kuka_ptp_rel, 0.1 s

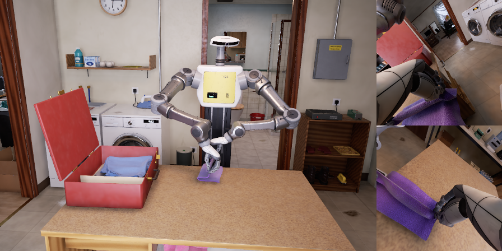R joints 65 34 -78 87 81 -55 -22, 640 -45 67, -1 -24 -97, 8 97 -24, 0, tips 19 50 132, 26 63 136, 5 61 135, -11 56 132. L joints 44 42 -79 121 53 -35 -5, 428 -33 65, 0 -22 -97, 1 97 -22, 0, tips 19 -50 132, 26 -56 134, 7 -62 135, -11 -54 132. Torso joints 809. Base. Camera 2147 -31 729, -96 -8 -27, -9 100 1

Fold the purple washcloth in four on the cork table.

R: PTP_REL {A1 0.17, A2 -0.90, A3 -0.39, A4 -0.75, A5 -0.48, A6 -0.27, A7 0.47}
L: PTP_REL {A1 -0.28, A2 0.57, A3 -0.25, A4 -0.22, A5 0.68, A6 1.23, A7 -1.09}
